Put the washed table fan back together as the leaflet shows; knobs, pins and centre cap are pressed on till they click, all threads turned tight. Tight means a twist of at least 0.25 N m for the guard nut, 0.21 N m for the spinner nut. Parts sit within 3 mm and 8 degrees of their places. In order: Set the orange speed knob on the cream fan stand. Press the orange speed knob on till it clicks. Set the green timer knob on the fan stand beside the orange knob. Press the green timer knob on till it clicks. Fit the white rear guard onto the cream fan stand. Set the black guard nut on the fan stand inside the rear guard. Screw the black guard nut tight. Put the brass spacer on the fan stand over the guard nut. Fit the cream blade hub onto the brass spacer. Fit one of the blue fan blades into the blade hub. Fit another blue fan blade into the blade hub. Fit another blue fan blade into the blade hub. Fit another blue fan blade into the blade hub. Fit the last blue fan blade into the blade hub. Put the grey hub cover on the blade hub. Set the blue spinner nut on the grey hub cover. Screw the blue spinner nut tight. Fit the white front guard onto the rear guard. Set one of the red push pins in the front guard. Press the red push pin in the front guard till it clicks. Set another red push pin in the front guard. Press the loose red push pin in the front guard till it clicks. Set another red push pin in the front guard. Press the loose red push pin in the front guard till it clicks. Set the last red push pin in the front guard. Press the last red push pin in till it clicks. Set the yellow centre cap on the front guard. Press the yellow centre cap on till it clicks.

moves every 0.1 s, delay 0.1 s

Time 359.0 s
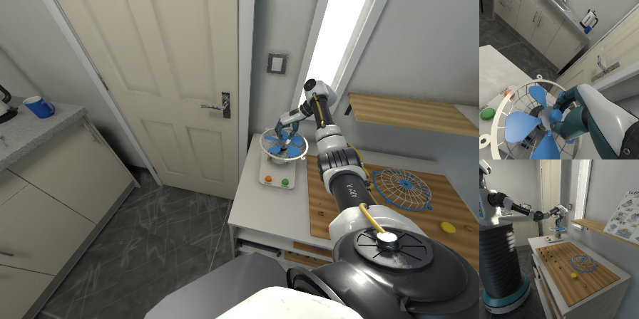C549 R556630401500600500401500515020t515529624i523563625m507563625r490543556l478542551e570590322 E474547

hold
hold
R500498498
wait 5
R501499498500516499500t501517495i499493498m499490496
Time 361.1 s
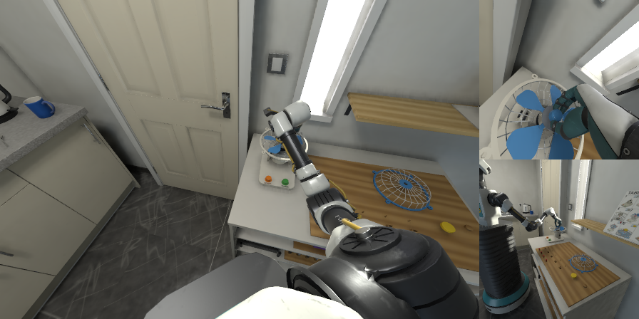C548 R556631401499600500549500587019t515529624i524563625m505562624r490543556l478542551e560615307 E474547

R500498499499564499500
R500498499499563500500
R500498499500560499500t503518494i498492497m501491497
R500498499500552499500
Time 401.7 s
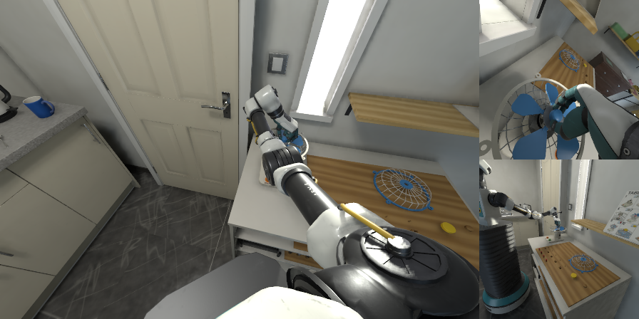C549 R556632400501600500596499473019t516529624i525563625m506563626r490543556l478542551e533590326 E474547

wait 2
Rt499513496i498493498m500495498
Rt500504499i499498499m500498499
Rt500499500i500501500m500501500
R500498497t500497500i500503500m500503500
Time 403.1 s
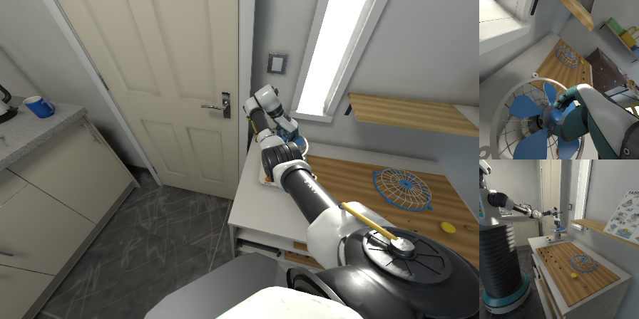C549 R556632400500600500596500472030t515525624i524569626m506569626r490541561l478540555e533590327 E474547

R500498498500472500500l501499503
R500499498500462500500r500500502l500500502
R500498498500455500500r500500502
R500498498500447500500r500500502
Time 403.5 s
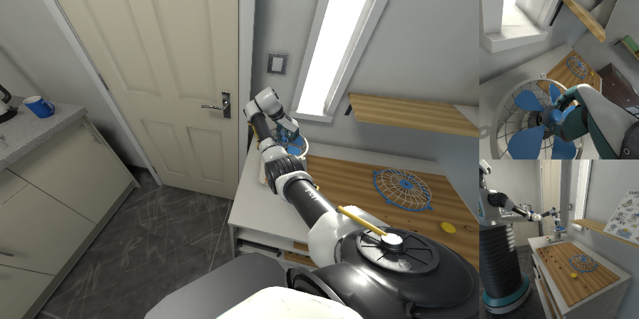C549 R557632400500600500600500501030t515525624i524569626m507569626r490541563l479539559e537600321 E474547

R499498498500441500500r500500502
R499497499500438500500
R499497499500437500500
R499498499500436500500
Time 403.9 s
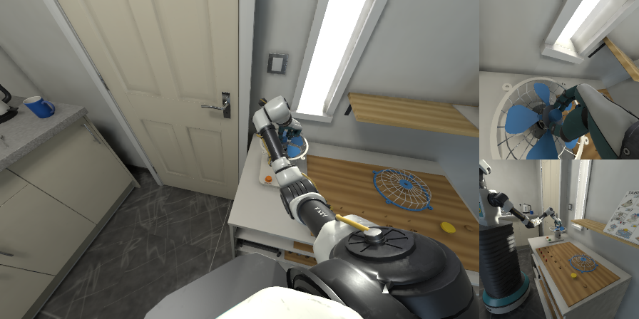C549 R557632401500600499568500574029t515525624i524569626m507569626r490541566l479539560e556615308 E474547

R499498498500436500500
R499497499500437501500
R499497499500439501500
R499497499500443502500
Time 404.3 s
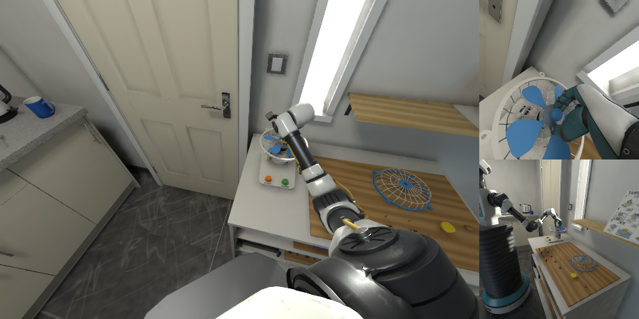C548 R556632400502600499503501600029t515525624i524569626m507569626r490541566l479539560e574612303 E474547

R499498499500446501500
R500497500500448501500
R500497500500449501500
R501497499500451501500
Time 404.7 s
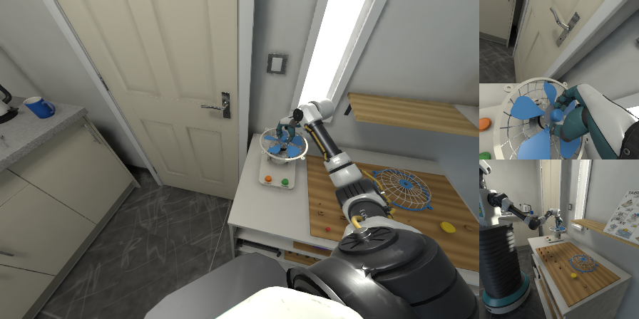C548 R556632400501600500431501572030t515525624i524569626m507569626r490541566l479539560e583600309 E474547

R500498499500454501500
R499498499500457501500
R498498498500470500500
R498497498500485500500
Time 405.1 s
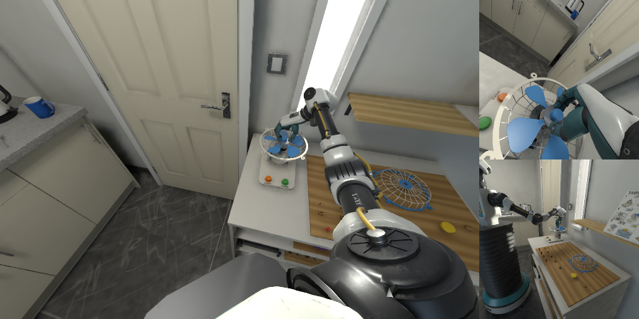C549 R556632401500600500402500522030t515525624i524569626m507569626r490541566l479539560e571592321 E474547

hold
Rt500504500i500495500m500494500
Ri500494500
R500499498t500504500i500494500m500494500
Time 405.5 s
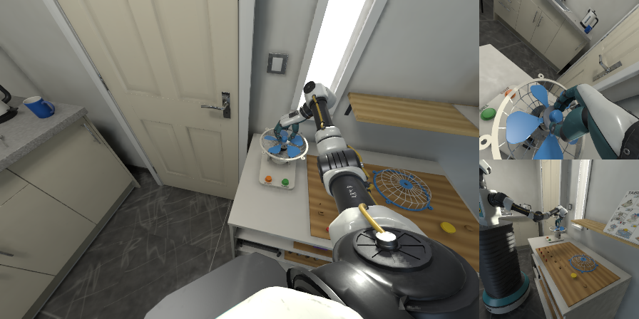C549 R556632401500600500401500515025t515526624i524567626m507566626r490541566l479539560e570591322 E474547

Rt500499500i500494500m500499499
Rt500501500i500499500m500497499
Rt500508498i499497499m499495498r500500499l500500499
Rt501515496i499494497m499492497r500500497l500500497
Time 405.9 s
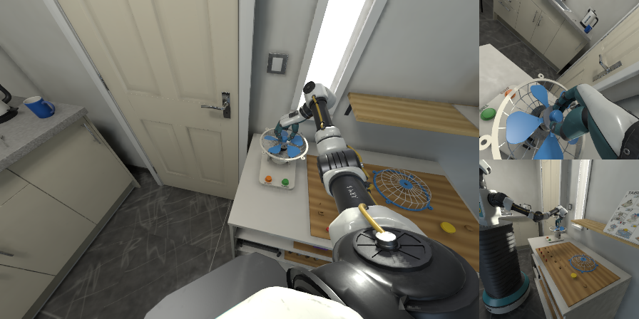C549 R556632401500600500401500515022t515527624i524563626m507565626r490541566l479539560e571591322 E474547

Ri499494498l501500497
Ri499494498m500492497r500500497
Rr500500497l501501498
R500498498500502500500l501500498
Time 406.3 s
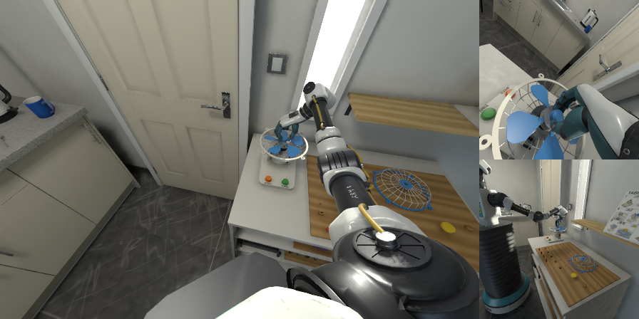C549 R556632400500600500401500515020t515529624i524562625m507564625r490541562l479540556e571591322 E474547

R500498499500514499500i499493498m499491497r500500497l500500498
R500498499500529499500t501513496l500500498
R500499498501541499500t501515496i499492498m499490497r500501497l500500498
R500499498501547500500t500517495i499491497l500501498
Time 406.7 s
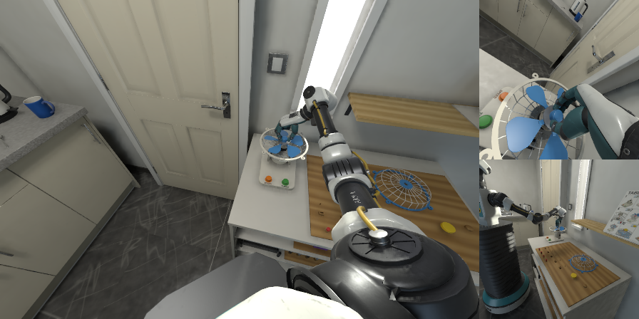C549 R556632401501600500407501537019t516529624i524562625m506564625r490540559l479540554e575594318 E474547

R500498498501549501500m500489496r500501498l500501498
R500499498500551501500i498491497
R500499498500552500500r499501499l500501499
R500499498500554500500
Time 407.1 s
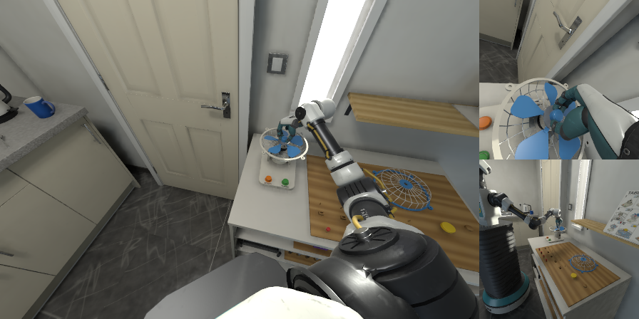C549 R556632401500600500453500588019t515530624i524562625m506565626r490542557l478541552e584604304 E474547

R500499498500558500500
R500499498500562500500
R500498498500564499500
R501499498499565499500
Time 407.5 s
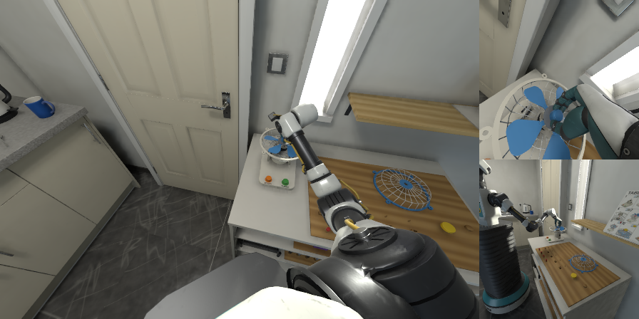C549 R556632401499600500527500596019t516530624i524562625m506564626r490542557l478542552e568614304 E474547

R501499497499565499500
R501498497499565499500
R500498497499563499500
R500498497499560499500
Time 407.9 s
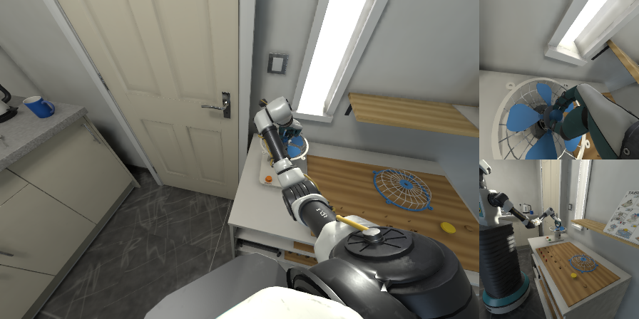C549 R557632401499600500589501546019t516529624i524562625m506564626r490542557l478542552e545610313 E474547

R500498496500553499500
R500498496500547499500
R500498496500541500500
R500498496499529501500
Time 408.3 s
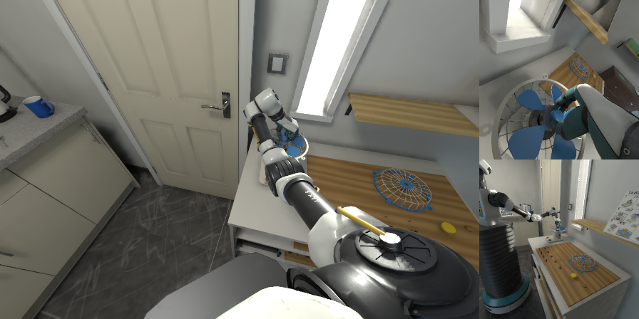C549 R556632401500600500599500485019t513529624i524562625m506564626r490542557l478542552e535595324 E474547

R500498496499515501500
Rt504517495r500501499l500500499
hold
Rt506518495
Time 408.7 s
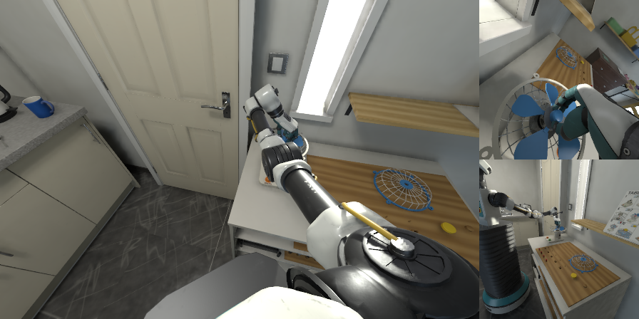C549 R556632400500600500596500472018t512529624i524561625m506564626r490543556l478542551e533590326 E474547

Rt503511498i499495499m500494498
Rt500502500i500499500m500499500l500500501
Rt499498500i500502500m500502500
Rt500497500i499504500m500504500
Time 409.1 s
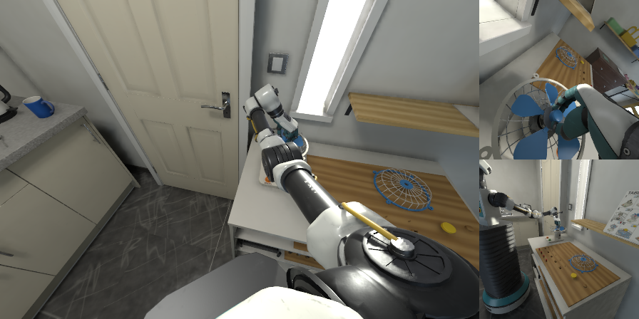C549 R556632400500600500596500472022t512527624i525563626m506565626r490543556l478542551e533590326 E474547

Rt500497499i499503499m500504499
Rm500503500
Ri500502500m500502500r500499501
Rt501500500i500503500r500498503l500500502
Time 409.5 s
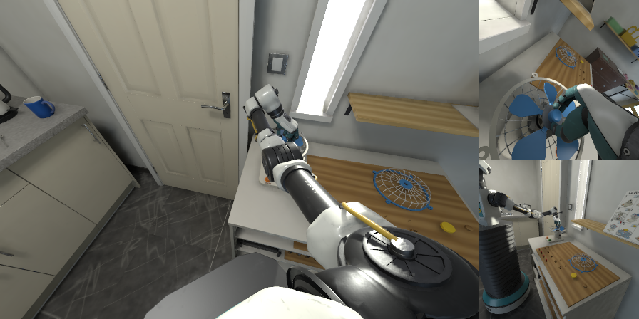C549 R556632400500600499596500472028t512525623i524566625m507569625r490543556l477542551e533590327 E474547

Rt502500501r500498506l501498505
R500497498r500500505l501499503
R499497498501495500500i499501501r500500503l501498505
R499497498500481500500t501500500r500500502l501499504
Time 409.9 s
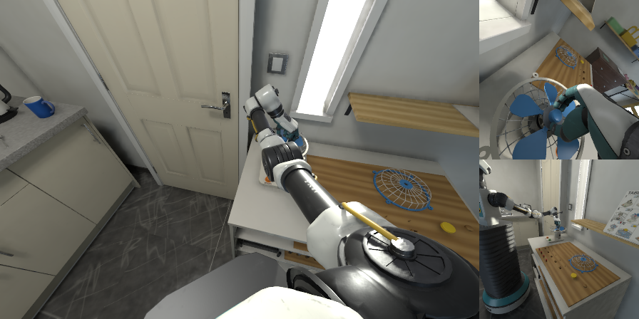C549 R556632401500600500596500473030t514525624i524569625m507569626r490541562l478540556e534590327 E474547

R499499498500468500500m500499500r500500502l501499503
R500499498500458500500r500500502
R501499498501452500500r500500502l500500501
R500498498501448500500
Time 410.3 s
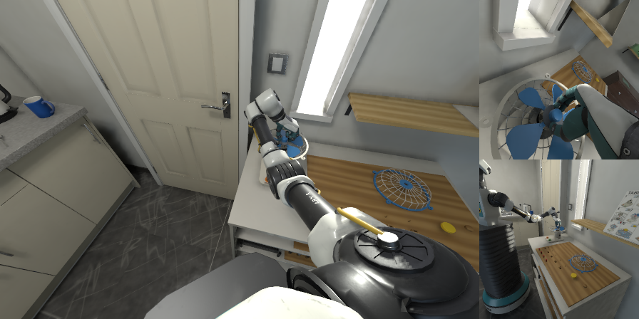C549 R556632400499600499599501513029t515525624i523569626m507569626r490541564l479539559e538601320 E474547

R499498498500446499500r500500502
R499498498500458499500r500499501
R499498499500476499500
hold
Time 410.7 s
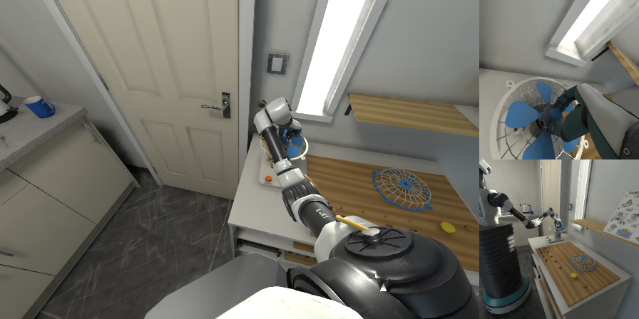C548 R556632400501600500574500567029t515525624i523569626m507568626r490540566l478539560e549613310 E474547

Rt500501500i500497500m500498500
Rt500505500i500494500m500494500
Ri500494500
Rt500504500i500498499m500497499
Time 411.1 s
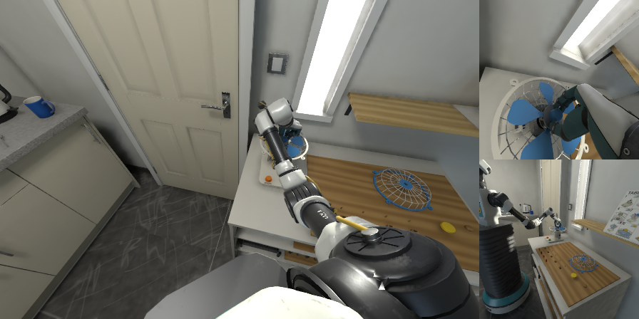C549 R556632401501600500572500569023t515528624i524566626m507565626r490540566l478539560e551614309 E474547

Rt500501500i500497499
Rt501513496i499491497m499492497r500500499l501500499
Rt503525491i498485496m499487495r500500497l501500497
Rt504531487i497482494m499484493
Rr500500497l501500497
